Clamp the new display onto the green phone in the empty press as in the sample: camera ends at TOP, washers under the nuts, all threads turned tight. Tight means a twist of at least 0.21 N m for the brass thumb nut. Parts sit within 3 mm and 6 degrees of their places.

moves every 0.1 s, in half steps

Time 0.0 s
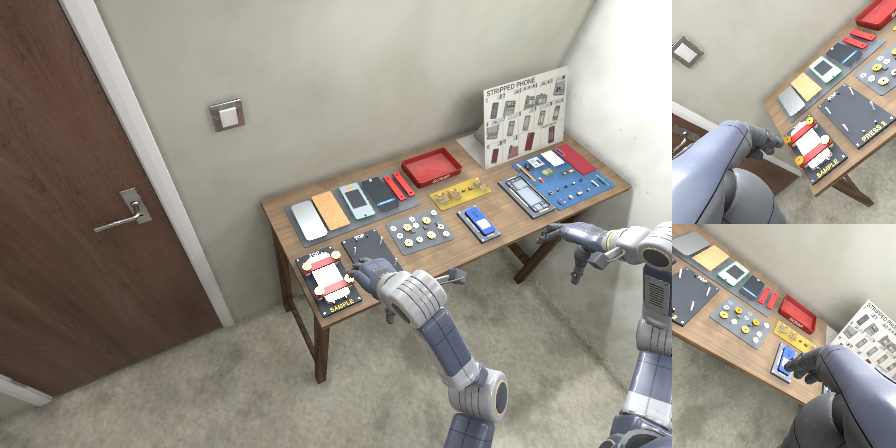C553 R637690369500600500465500594096t515488623i521606624m504606625r487607622l472604602e688701327 L529688343500600500535500407096t515512623i521394624m504394625r487393622l472396602e576697296

R499498497 L499500497
Rm500498500
Ri498500500m500481499r500489501l500498501
Ri496500500m500456485r500458494l502476507
Ri495500500m502444462r502436467l506446496
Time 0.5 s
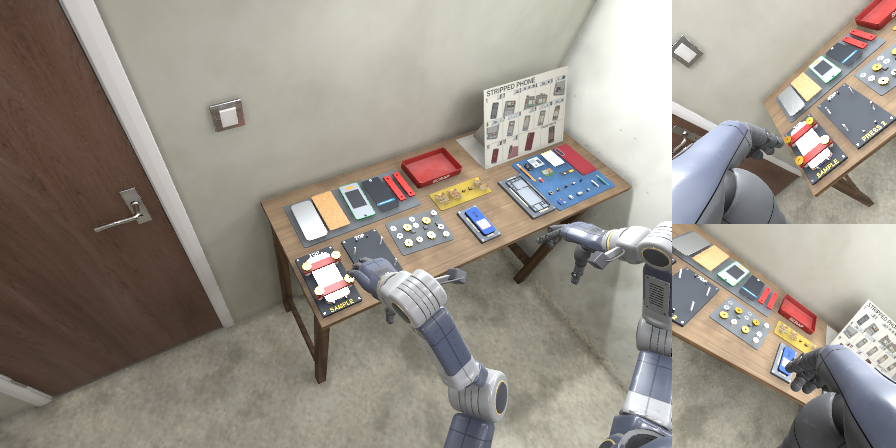C553 R637690369500600500465500594087t515488623i518605624m504575619r487580621l473591608e688701327 L529688343500600500535500407096t515512623i521394624m504394625r487393622l472396602e576697296

Ri496500500m502457456r503447447l507438468
Rm502480467r502474452l504460454
Rl502486464
Rm500498493l501500485
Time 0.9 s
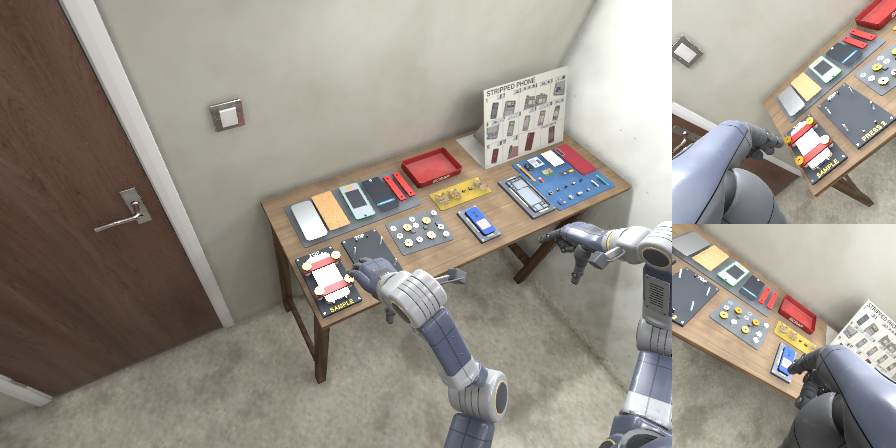C553 R637690369500600500465500594071t515488623i515605624m506544579r490539568l478539565e688701327 L529688343500600500535500407096t515512623i521394624m504394625r487393622l472396602e576697296

Rm500500495r500501497l501500497
R499496496l501500498 L499494496
R499486496e500490500 L499486496e500488500
R499474497l500500498e500476500 L497476497e500478500
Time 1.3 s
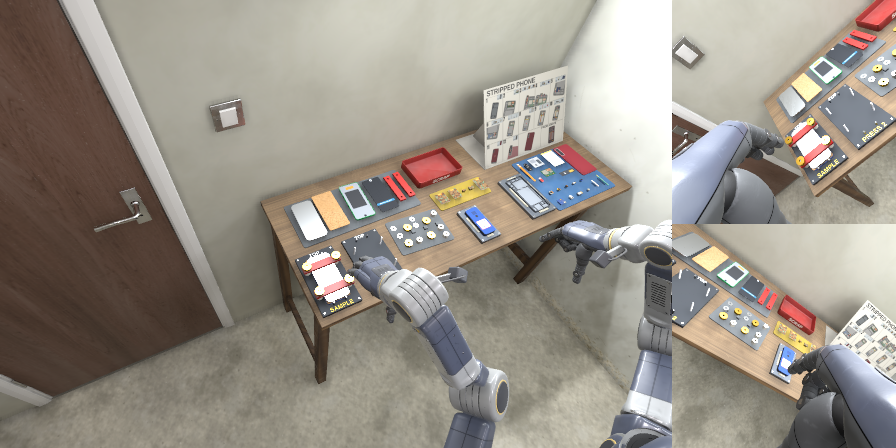C553 R637688369500600500465500594072t515488623i515605624m506544574r490540566l479538562e688700327 L529686343500600500535500407096t515512623i521394624m504394625r487393622l472396602e576695296

R497464497l500500498e499468502 L497466497e499468502
R498456495e497460501 L499456496e497460501
R499448496l500500498e497452501 L499448496e496452501
R499448497e497452501 L499448497e496450501
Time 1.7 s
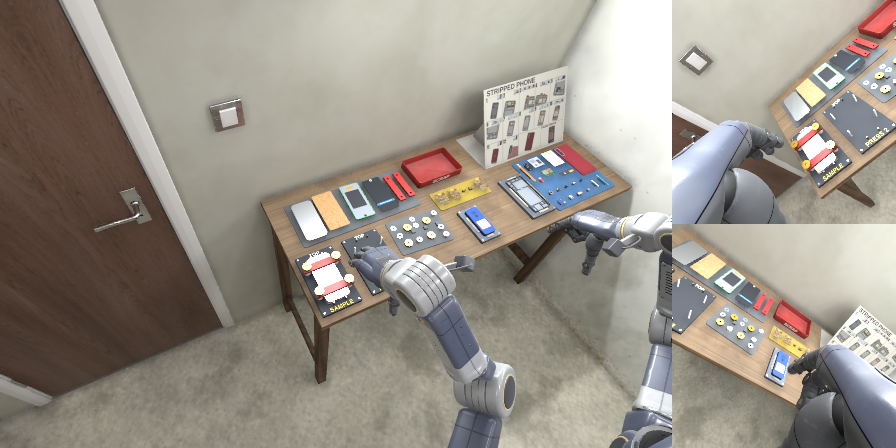C553 R637679369500600500465500594072t515488623i515605624m506544574r490540566l479539560e687691327 L529677343500600500535500407096t515512623i521394624m504394625r487393622l472396602e575686296

R499454497e497456501 L499454497e498454499
R499462497e499464502 L499462497e500464500
R499462497e499464502 L499462497e499464502
R499454497e499458502 L499456497e499458502
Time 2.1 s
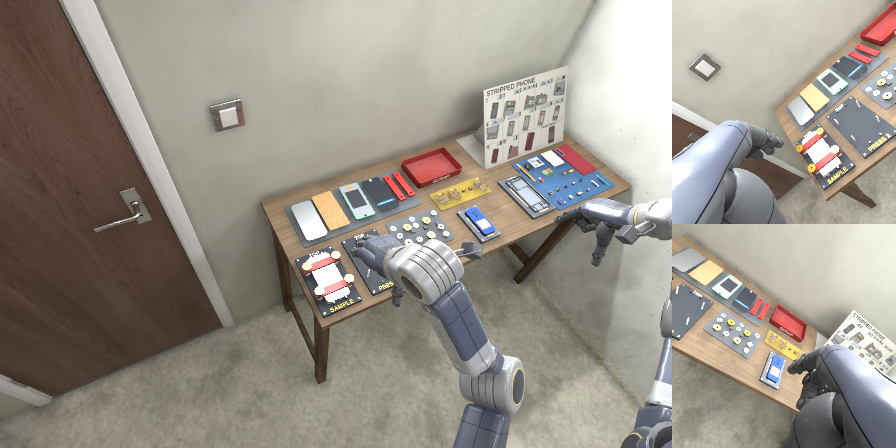C553 R637669369500600500465500594072t515488623i515605624m506544574r490540566l478539560e687681327 L529666343500600500535500407096t515512623i521394624m504394625r487393622l472396602e575677296

R498454495e500456500 L499456496e500456500
R498456495e500458500 L498456495e500458500
R499458497e500460500 L498458495e500460500
R499458497e499460502 L499460497e497460501
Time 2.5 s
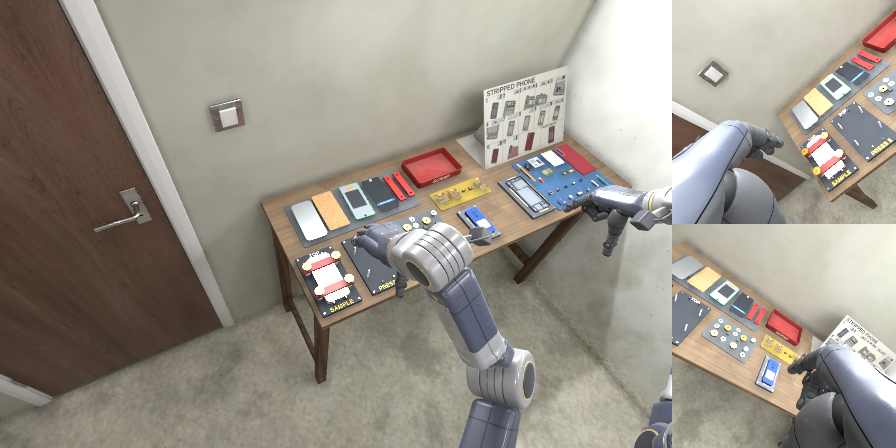C553 R637659369500600500465500594072t515488623i515605624m506544574r490540566l478539560e687672327 L529657343500600500535500407096t515512623i521394624m504394625r487393622l472396602e575667296

R499456497e497460501 L499458497e499460502
R499454497e497458501 L499454497e497456501
R498456495e500458500 L498456495e498458499
R498460495e500462500 L498462495e500462500
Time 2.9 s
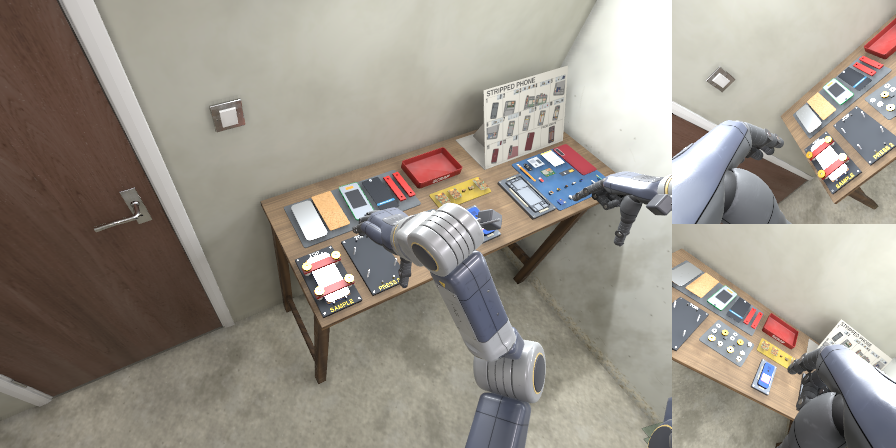C553 R637649369500600500465500594072t515488623i515605624m506544574r490540566l478539560e687662327 L529647343500600500536500407096t515512623i521394624m504394625r487393622l472396602e575657296

R499462496e499464502 L499464496e500464500
R499466497e500468500 L499466497e502466501
R499476497e502476501 L499476497e502474501
R499486497 L499488497
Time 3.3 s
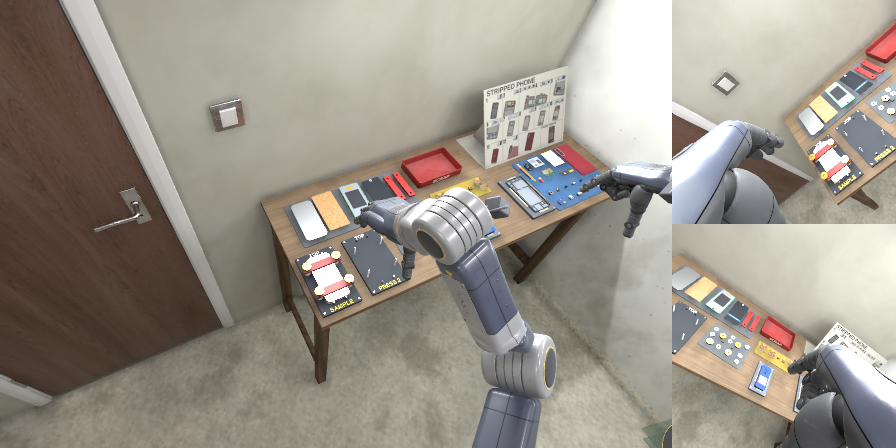C553 R637643369500600500465500594072t515488623i515605624m506544574r490540566l478539560e688655327 L529641343500600500535500406096t515512623i521394624m504394625r487393622l472396602e576650296

hold
hold
hold
hold
hold
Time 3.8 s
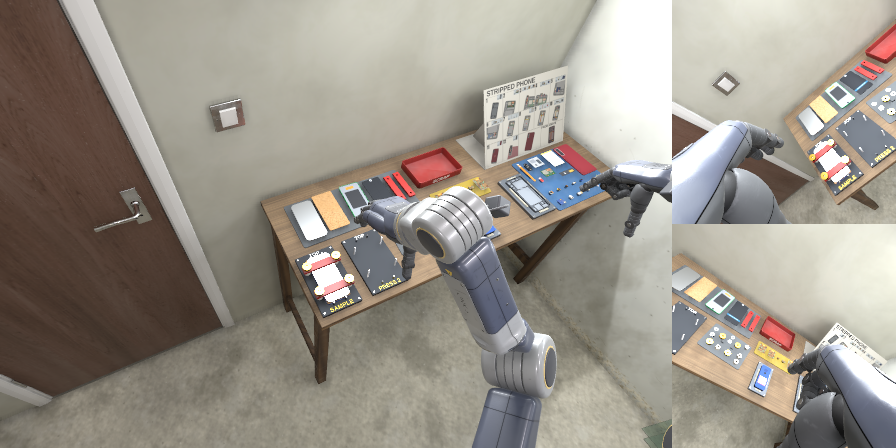C553 R637643369500600500465500594072t515488623i515605624m506544574r490540566l478539560e687654327 L529641343500600500535500407096t515512623i521394624m504394625r487393622l472396602e576650296

B504500501
B510499501
B517498502
B524497503
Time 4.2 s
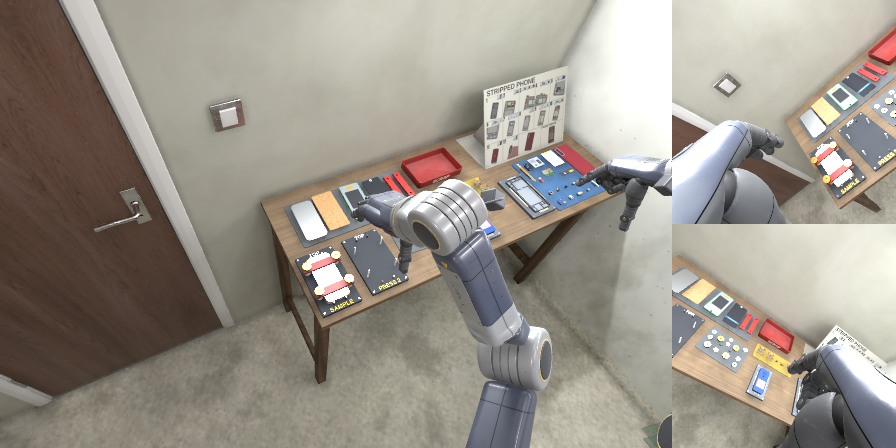C553 R635643374500600500464500593072t515488623i515605624m506544574r490540566l478539560e686654331 L527641347500600500536500407096t515512623i521394624m504394625r487393622l472396602e574650300

R497502503 B530497505
B535496505
B539495506
B544495506
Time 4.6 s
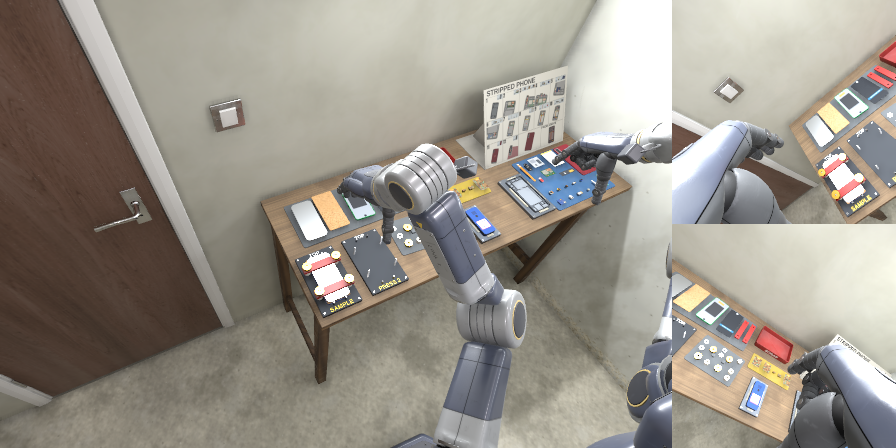C553 R628643391500600500463500593072t515488623i515605624m506544574r490540566l478539560e681655347 L521641363500600500538500407096t515512623i521394624m504394625r487393622l472396602e570650314

B547495507
B550495507
B552495507
B554495507
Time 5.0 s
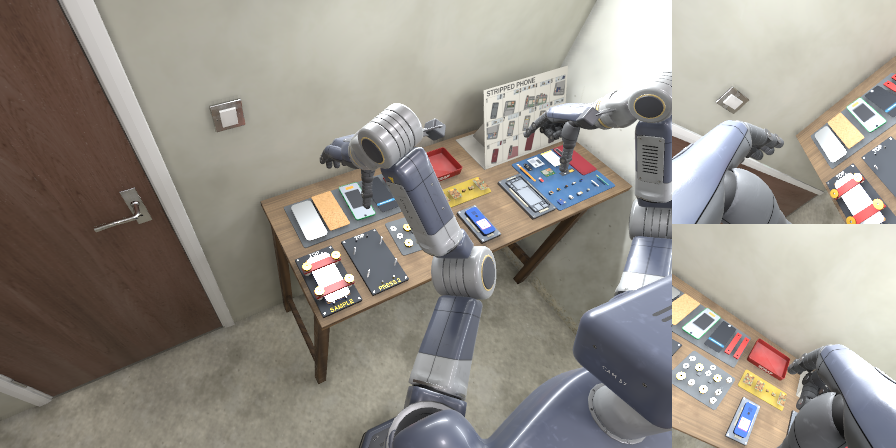C553 R619643414500600500461500592072t515488623i515605624m506544574r490540566l478539560e672655370 L512641383500600500539500408096t515512623i521394624m504394625r487393622l472396602e562650335

B554494508
B553494508
B552494507
B550495507
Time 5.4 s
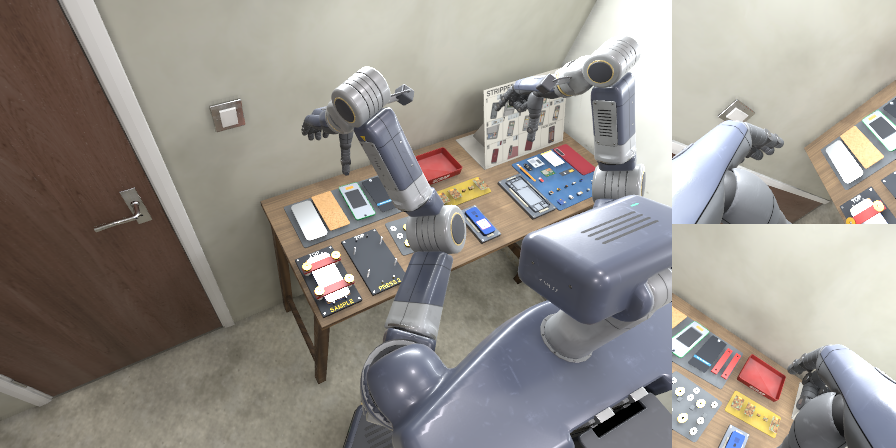C553 R608643437500600500458500591072t515488623i515605624m506544574r490540566l478539560e663655395 L503641404500600500542500409096t515512623i521394624m504394625r487393622l472396602e553650357

B547495507
B543495506
B538496505
B533497505
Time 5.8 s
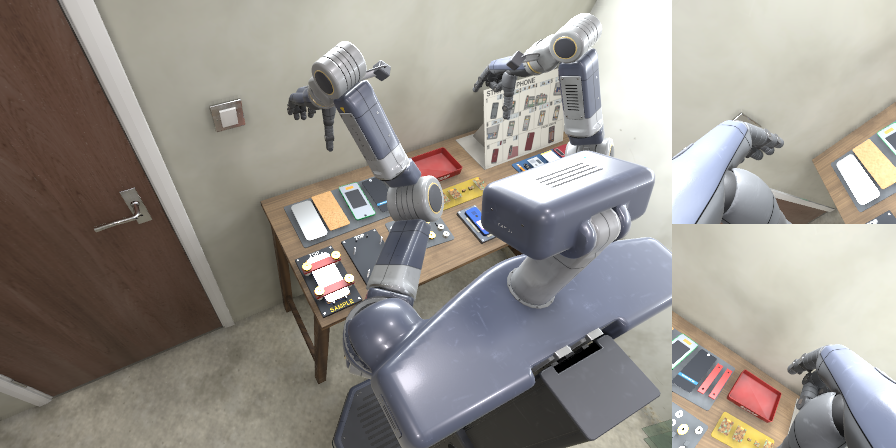C553 R600643455500600500457500590072t515488623i515605624m506544574r490540566l478539560e655654415 L494641420500600500543500410096t515512623i521394624m504394625r487393622l472396602e546650375

B528497504
B522497503
B516498502
B509499502
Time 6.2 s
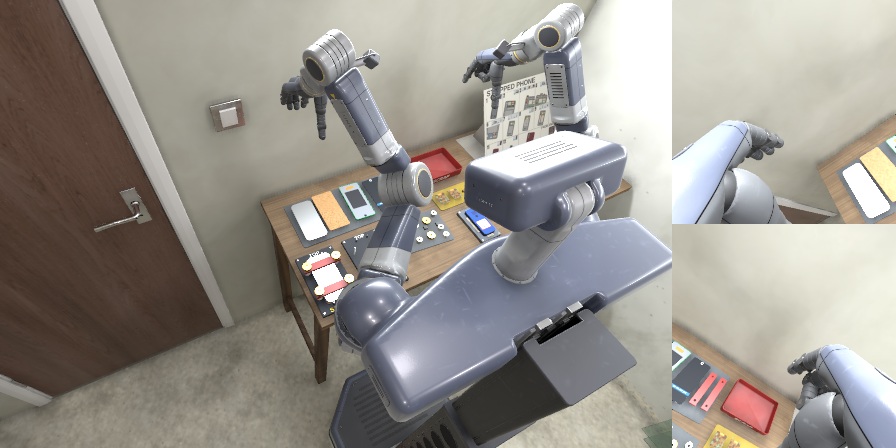C553 R595643464500600500456500590072t515488623i515605624m506544574r490540566l478539560e650654426 L491641428500600500544500410096t515512623i521394624m504394625r487393622l472396602e542650384

hold
hold
hold
hold
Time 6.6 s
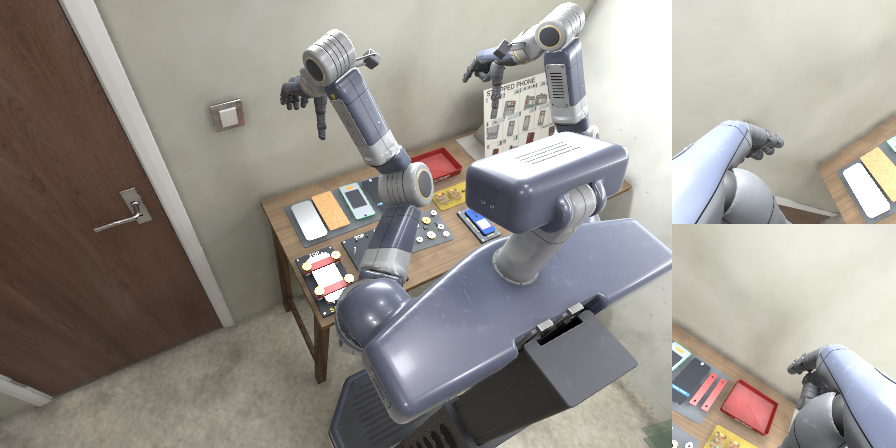C553 R595643463500600500456500590072t515488623i515605624m506544574r490540566l478539560e650654426 L491641427500600500544500410096t515512623i521394624m504394625r487393622l472396602e542650385

hold
R497500501
R498500499
R503508499
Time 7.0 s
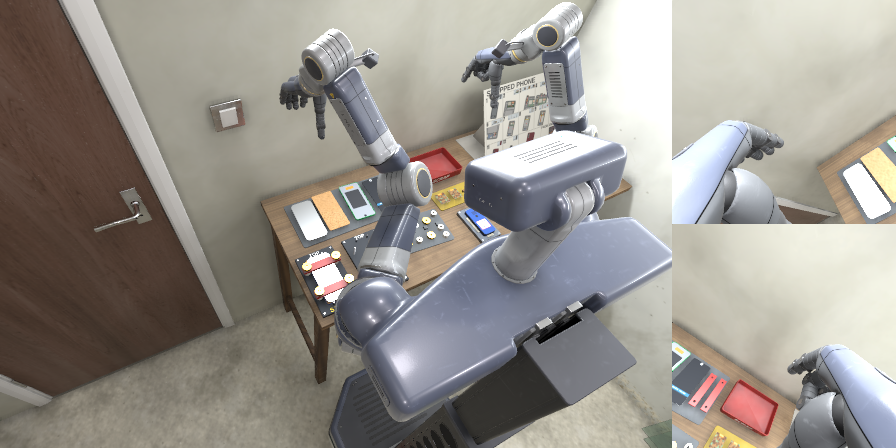C553 R595644464500600500456500590072t515488623i515605624m506544574r490540566l478539560e650655427 L490641428500600500544500410096t515512623i521394624m504394625r487393622l472396602e541650385

R506522505501500498500
R511538514499500497500
R515554520496498498500 L500498496
R518568524495498496500
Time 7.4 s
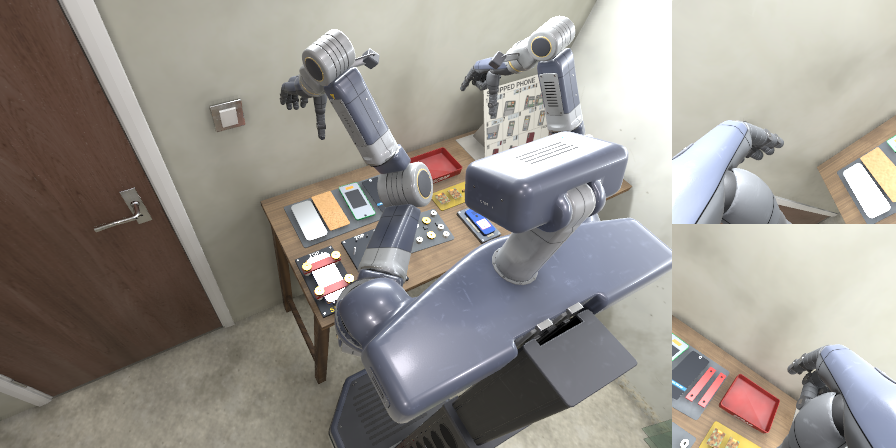C553 R598654468502600498455502589072t515488623i515605624m506544574r490540566l478539560e652661426 L490641427500600500544500410096t515512623i521394624m504394625r487393622l472396602e541650385

R519582525495498496500
R520594523497496496500
R520604518497494496500
R521612512495494496500
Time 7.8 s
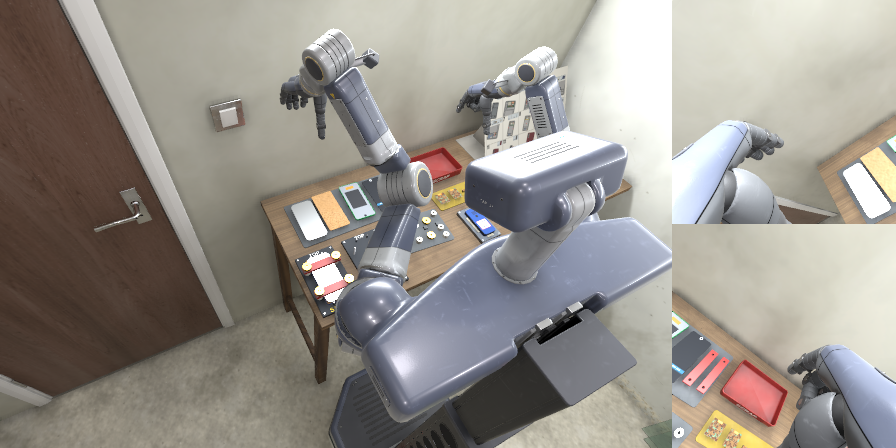C553 R603676473505600495452507588072t515488623i515605624m506544574r490540566l478539560e655677423 L490641427500600500544500410096t515512623i521394624m504394625r487393622l472396602e541650385

R517618506497494496500
R512620499499492497500
R506618492498490499500
R501614485498490499500
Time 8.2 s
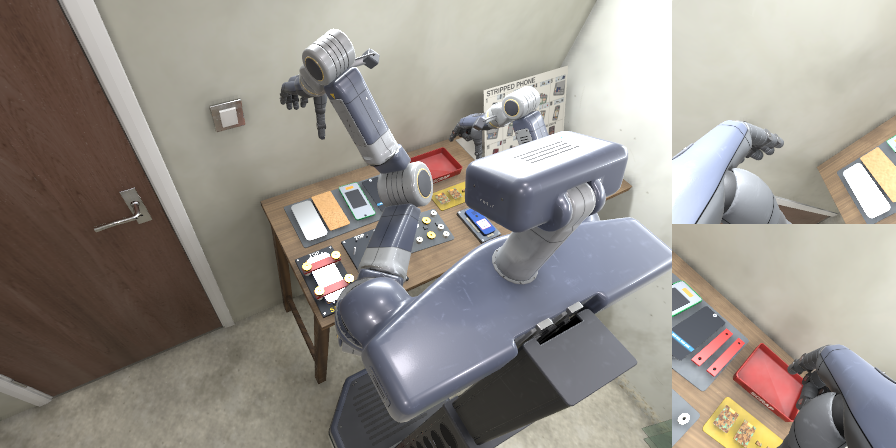C553 R606703473507600493447510584072t515488623i515605624m506544574r490540566l478539560e657697413 L490641427500600500544500410096t515512623i521394624m504394625r487393622l472396602e541650385

R497608479500490500500
R490600473503488504500
R485588471503490504500e479574441
R480576468503490504500e473564445
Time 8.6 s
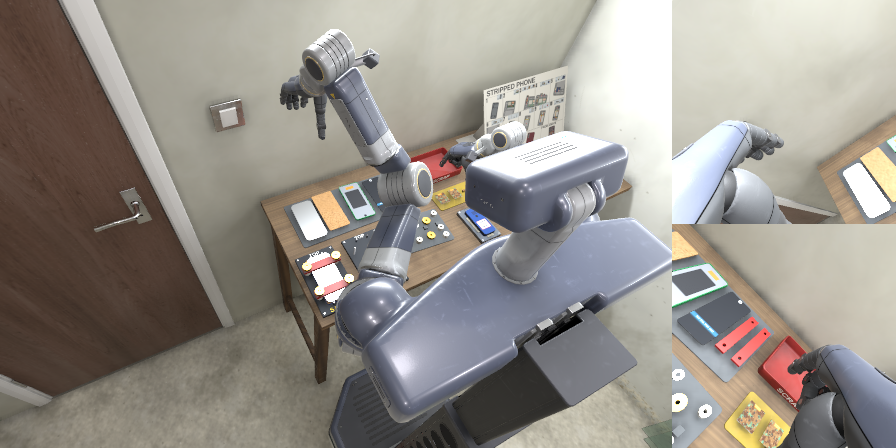C553 R603725468505600495440507580072t515488623i515605624m506544574r490540566l478539560e654714401 L491641427500600500544500410096t515512623i521394624m504394625r487393622l472396602e541650385

R477566469505490504500e475554446
R476556471505492504500e475546451
R478544472505494504500
R478534476505494504500
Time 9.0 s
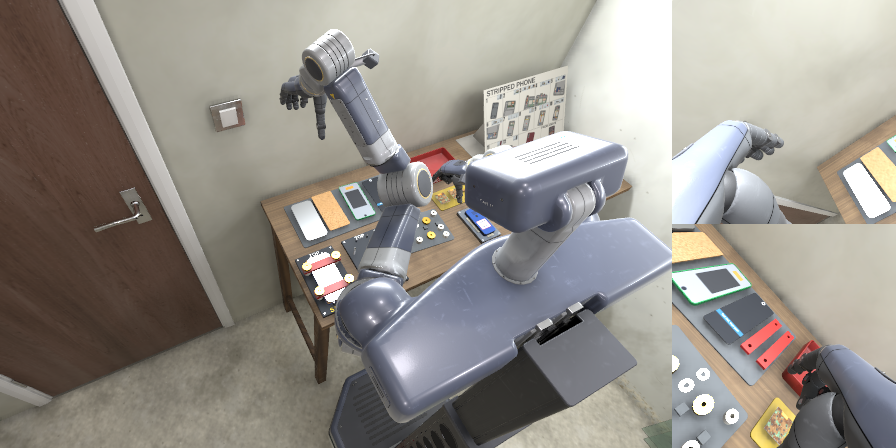C553 R598737462502600499435502576072t515488623i515605624m506544574r490540566l478539560e648725389 L490641427500600500544500410096t515512623i521394624m504394625r487393622l472396602e541650385

R481524480503496504500
R485516484501498503500
R491508491502498501500
hold
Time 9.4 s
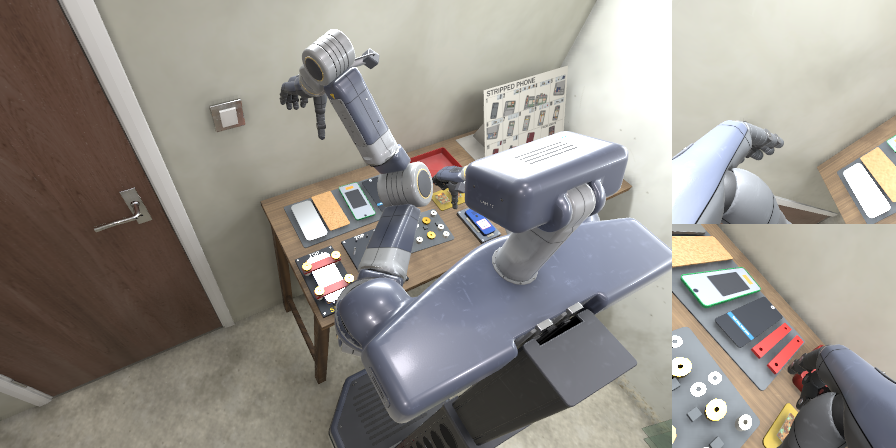C553 R595740460500600500433500575072t515488623i515605624m506544574r490540566l478539560e646728384 L490641427500600500544500410096t515512623i521394624m504394625r487393622l472396602e541650385

hold
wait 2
R500498496
R499498493
hold
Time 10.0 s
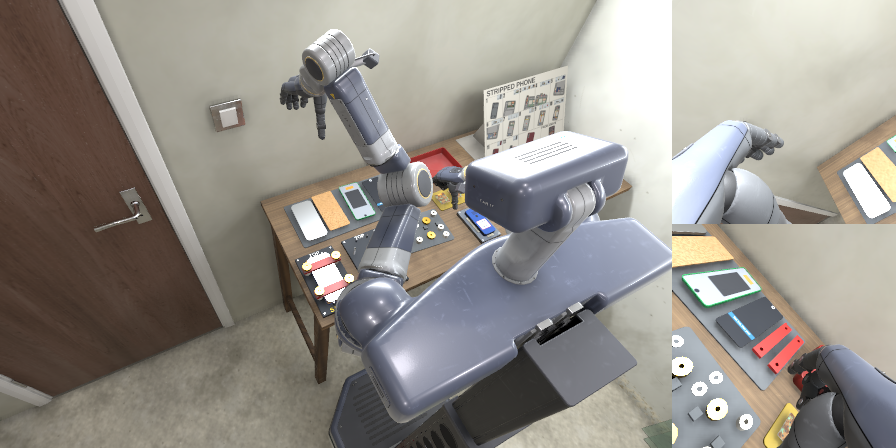C553 R596740460500600500433500575072t515488623i515605624m506544574r490540566l478539560e645728384 L490641427500600500544500410096t515512623i521394624m504394625r487393622l472396602e541650385

hold
Rt500502500i500495501 L476500489500494500500
R499502497t500510501i500485501 L449500481500488500500e479490503
R497504496t500512501i500484501 L423500471500480500500e470482503
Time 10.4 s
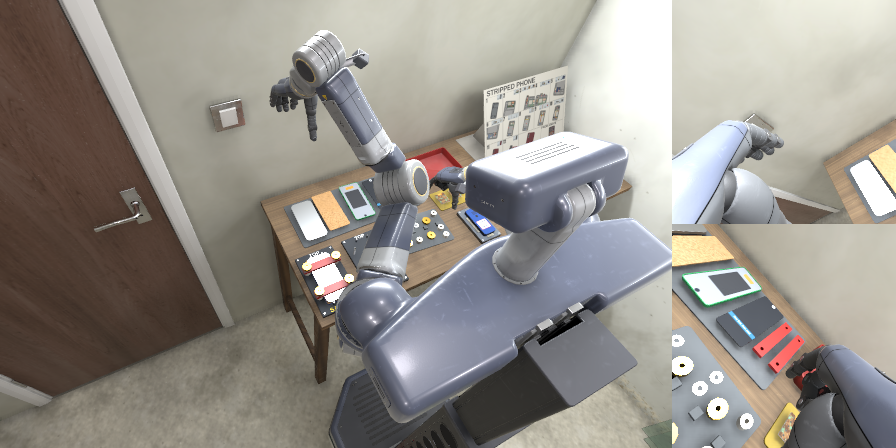C553 R596741460500600500433500575061t515493624i515595625m506544574r490540566l478539559e645729384 L483641425500600500550500413096t515512623i521394624m504394625r487393622l472396602e539649385

R497504496t500515501i500486500 L402498459500474500500e455480506
R499504497t500514500i500487500 L380498439502468501500e445476505
R499506497t500513500i500487500 L364500423502462501500e435474502
R499508497t500514500i500487500 L362500408500460500500e422480501
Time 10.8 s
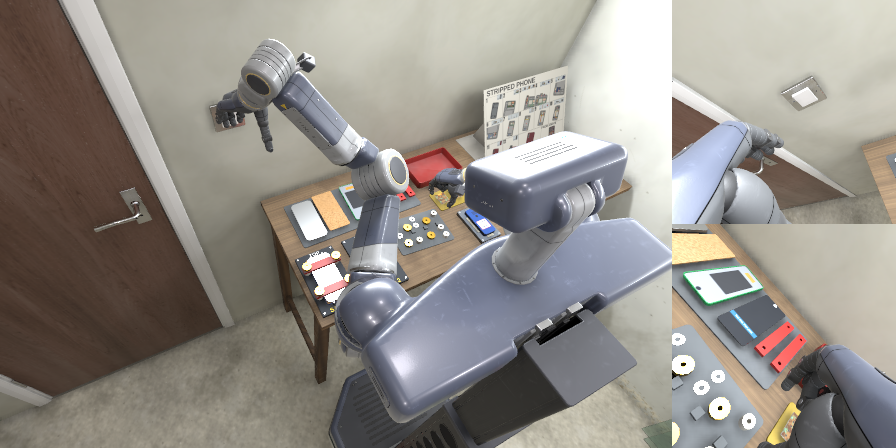C553 R595742460500600500433500574036t515510624i515579625m506544574r490540566l478539560e645729383 L456641411500600500571500429096t515512623i521394624m504394625r487393622l472396602e528644386

R499508497t500512500i500488500 L367500398500460500500e410486498
R499510497t500510500i500496500 L376500387499460502500e410492493
R502510496t500509500i500496500 L387498378499460502500e414490486
R502510496t500502499i500496499 L398500370500460500500
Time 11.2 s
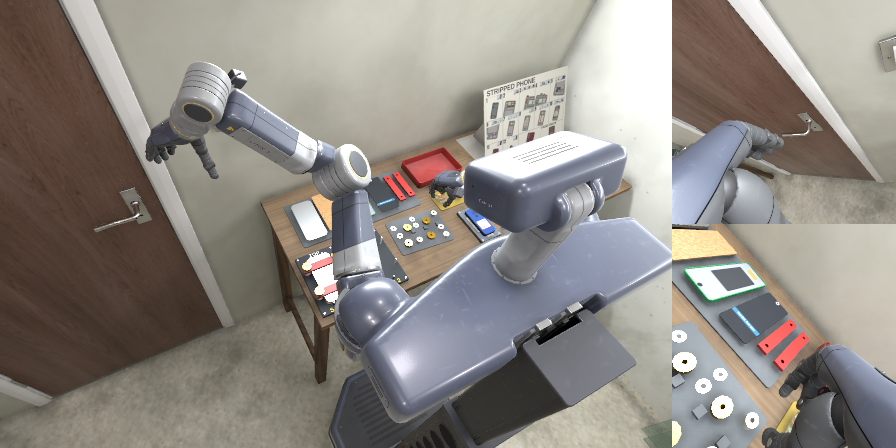C553 R595745460500600500433500575020t515522624i516571625m506544574r490540566l478539560e644730381 L429641386501600500589499454096t515512623i521394624m504394625r487393622l472396602e508641384

R501510498t501514497i502481496m500500498r500500498l501501498 L409500369500460500500
R501512498t500501500i500498500m501500500r501500500l501500500 L426498379499466502500
R501512498t501516496i501487496m500500499r500500499l501501499 L447498398499472502500e445494476
R501512498t499496501i498509502m500500501r500500501l500500501 L466500422499478502500e465492481
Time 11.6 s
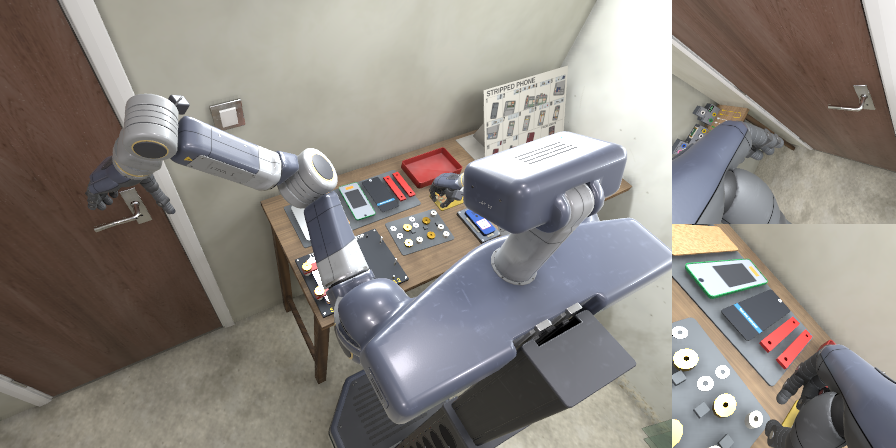C553 R595747460501600500433500575004t516532622i516559623m506543573r490540565l479539559e643731379 L414641361501600500597499478096t515512623i521394624m504394625r487393622l472396602e491639378

R501510498 L480500444499486502500
R501510498m500500501 L490498469499492502500
R501508498t500496501
R503508499 L501500498500500500500
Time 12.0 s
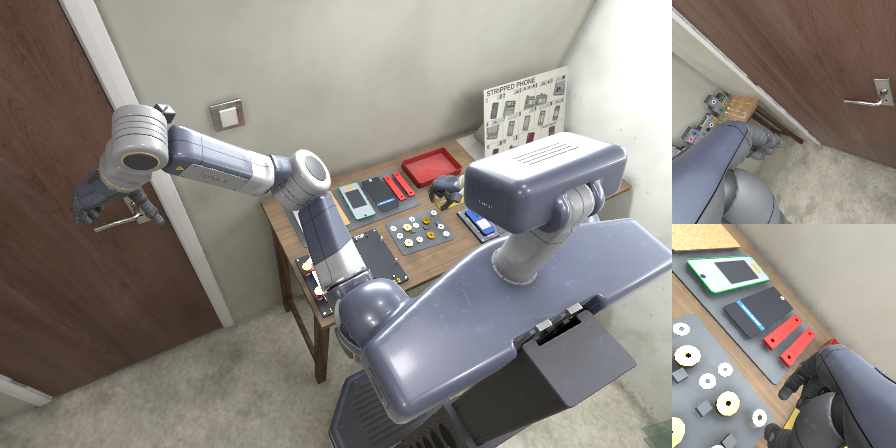C553 R595750460501600500433500574015t515525624i515568625m506544574r490540566l479539559e642732378 L412641356500600500598500483096t515512623i521394624m504394625r487393622l472396602e488638376

R503506499 L503500499
R501506498
R501504498
R501504498
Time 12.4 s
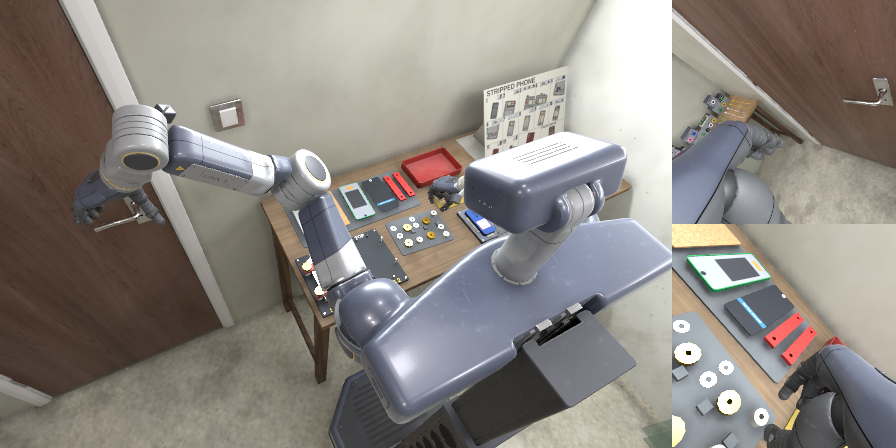C553 R595751460501600500433500575016t515525624i515568625m506544574r490540566l479539559e641732378 L412641356500600500598500482096t515512623i521394624m504394625r487393622l472396602e488638376

hold
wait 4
R503500499 L502498496
hold
L502498496
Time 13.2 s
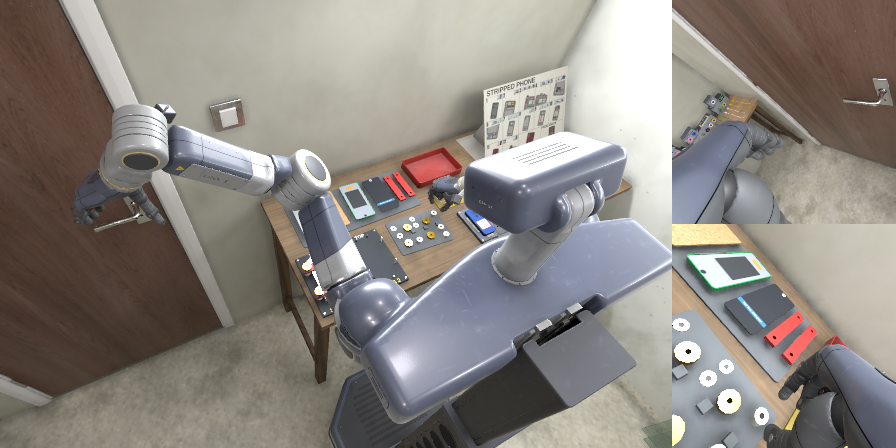C553 R595751460501600500433500575016t515525624i515568625m506544574r490540566l479539559e641732377 L412641356500600500598500482096t515512623i521394624m504394625r487393622l472396602e488638376

hold
hold
R500508500
R499516502501502503500
R500524500
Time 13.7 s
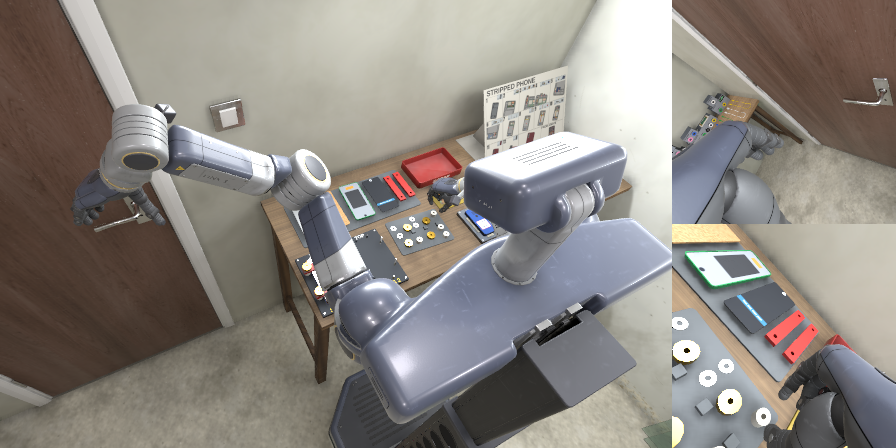C553 R595753460500600500434500575016t515525624i515568625m506544574r490540566l479539559e640733376 L412641356500600500598500482096t515512623i521394624m504394625r487393622l472396602e488638376

R501530498
R501530498
R502528496
R501522498
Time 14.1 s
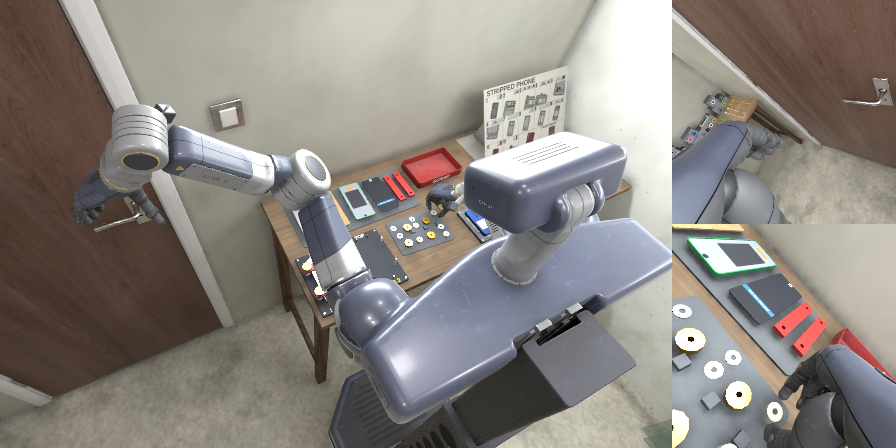C553 R595761460499600500434499575016t515525624i515568625m506544574r490540566l479539559e638734373 L412641356500600500598500482096t515512623i521394624m504394625r487393622l472396602e488638376

R499518497
R501512498
hold
R501500498
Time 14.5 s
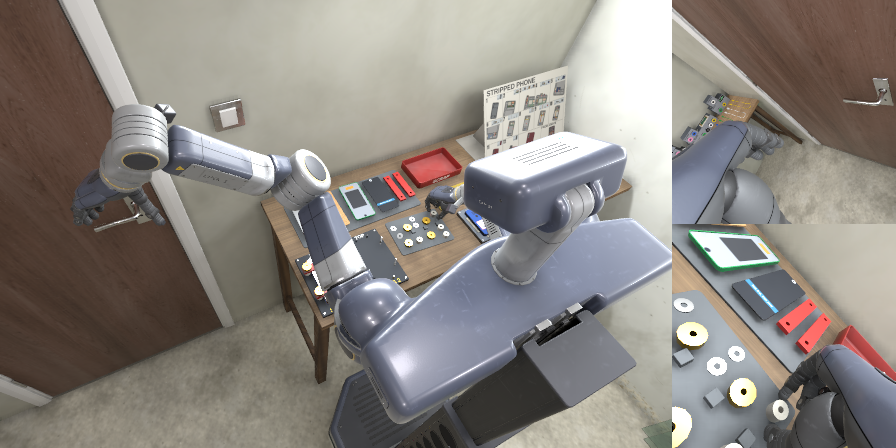C553 R595763460499600500434499575016t515525624i515568625m506544574r490540566l479539559e637735372 L412641356500600500598500482096t515512623i521394624m504394625r487393622l472396602e488638376

R501500498
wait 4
Ri500501500
Rt500500501
hold
hold
hold
R501500498t500505500i500497500
Rt500507499i500491500
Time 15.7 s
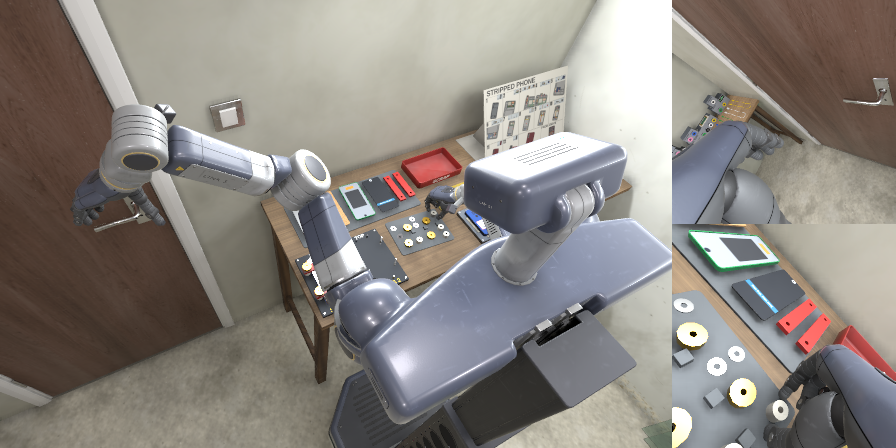C553 R595763460500600500434500575016t515525625i515569625m506544574r490540566l479539559e637735372 L412641356500600500598500482096t515512623i521394624m504394625r487393622l472396602e488638376

R503500499i500493500
Rt500507499
Rt500502499
Rt501505498i501494498m500500499r500500499l500500499
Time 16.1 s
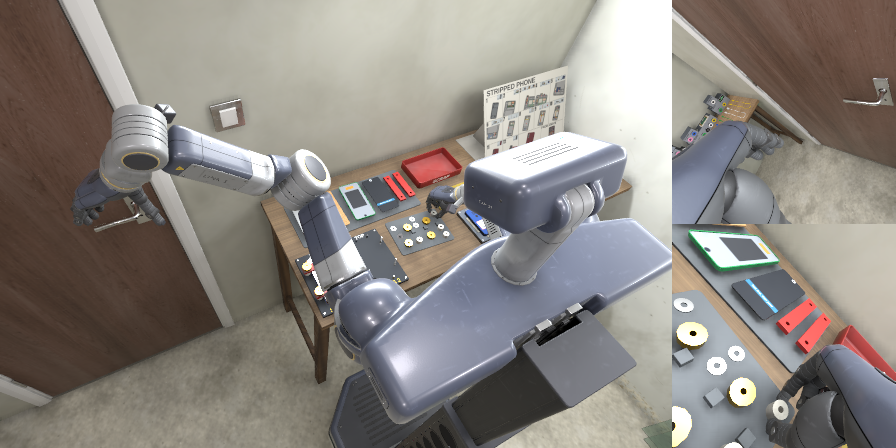C553 R595763460499600500434500575007t515531624i515563625m506543574r490540566l479539559e637735372 L412641356500600500598500482096t515512623i521394624m504394625r487393622l472396602e488638376

Rt501509497i502490497m500500497r500500497l501500497
R501496498t501510497i502489496
R501486498i501490497m500500497r500500497
R497474496m500500497r500500497l501501498
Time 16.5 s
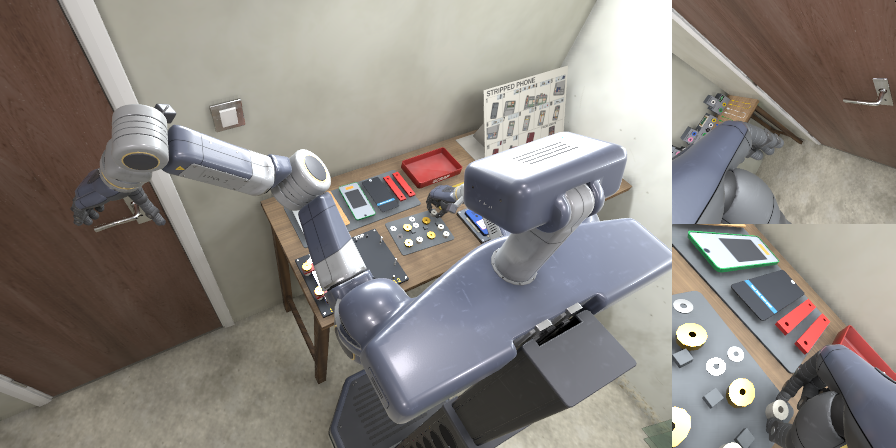C553 R595762460499600500434500575005t515532624i516561625m506544571r490540563l479539557e637735372 L412641356500600500598500482096t515512623i521394624m504394625r487393622l472396602e488638376

R489460490m500500497l501501498
R477448483m500500497r500500497l500500498
R455450470m500500497r500500497l500500498
R438460458
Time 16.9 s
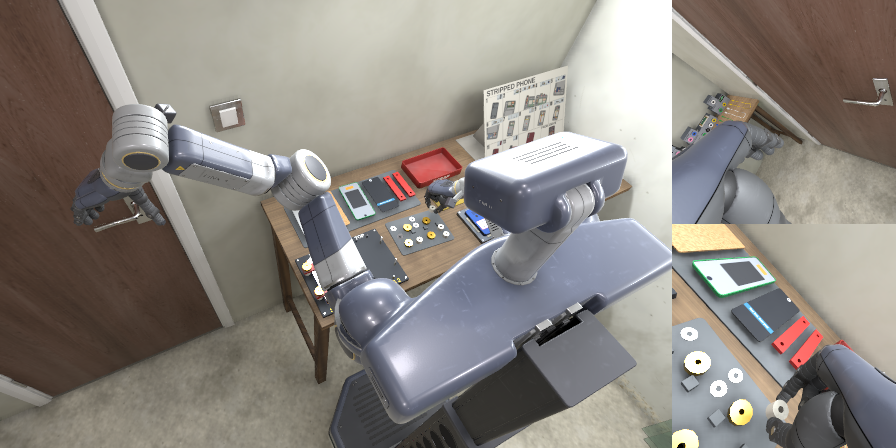C553 R590752457499600500434499575005t515532624i516561625m507544568r490540560l479540554e637734375 L412641356500600500598500482096t515512623i521394624m504394625r487393622l472396602e488638376

R427476448m500500497r500501497l500501498
R422488446e481506498
R420496445m500500497l500501498e483504499
R422500446
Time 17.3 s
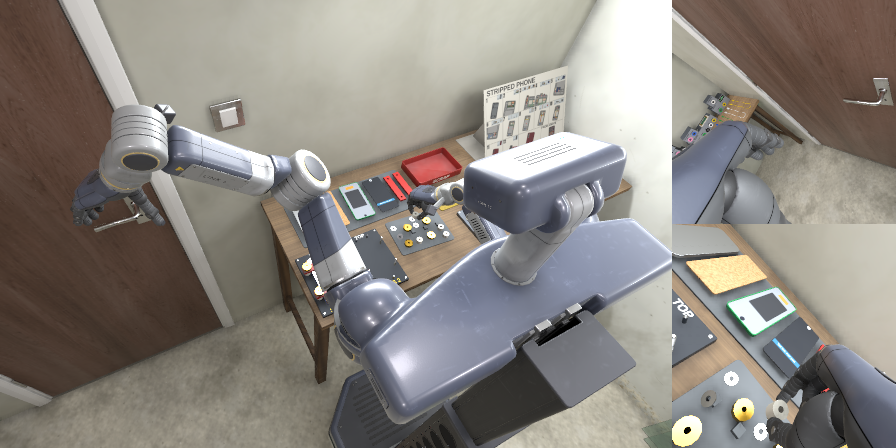C553 R575748447500600500434499575005t515532624i516561625m507544565r490541557l479541552e633736374 L412641356500600500598500482096t515512623i521394624m504394625r487393622l472396602e488638376

R424500446m500501498r499501499l500501499
R424500446
R425502447
R430504452
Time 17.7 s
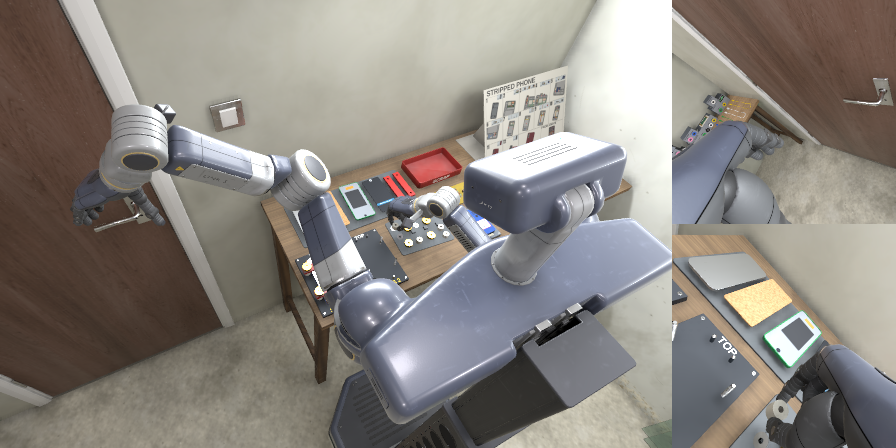C553 R555749434500600500434500575006t515532624i516561625m507545563r490542556l478542551e628736375 L412641356500600500598500482096t515512623i521394624m504394625r487393622l472396602e488638376

R447508462
R467510476
R486506487
R498500495
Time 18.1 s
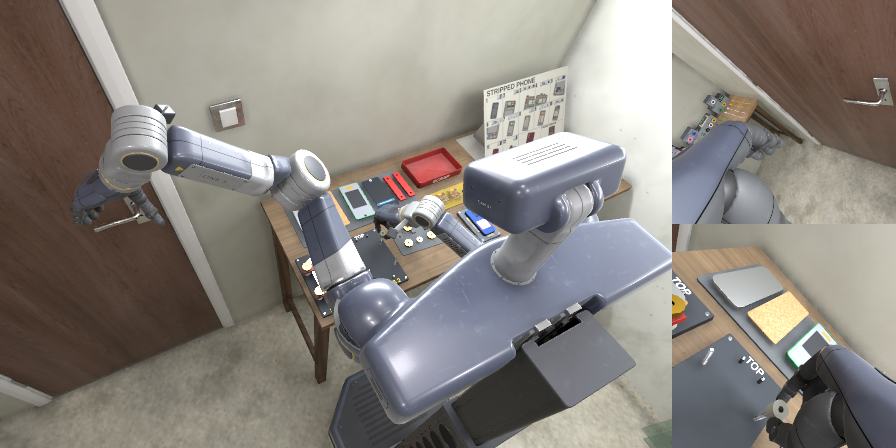C553 R546751428500600500434500575006t515532624i516561625m507545563r490542556l478542551e626736377 L412641356500600500598500482096t515512623i521394624m504394625r487393622l472396602e488638376

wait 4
R503500499
hold
R503500499
hold
R503500499
hold
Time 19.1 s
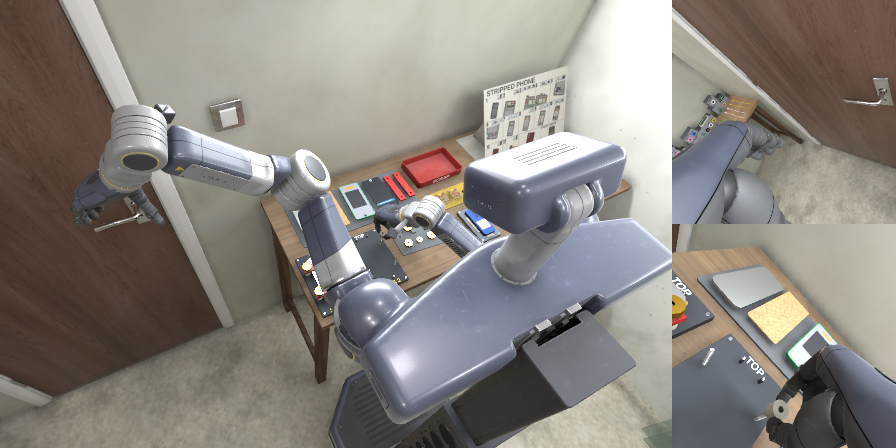C553 R547751428499600500434499575006t515532624i516561625m507545563r490542556l478542551e626736377 L412641356500600500598500482096t515512623i521394624m504394625r487393622l472396602e488638376

hold
R501502498503500499500
R501504498
R501506498
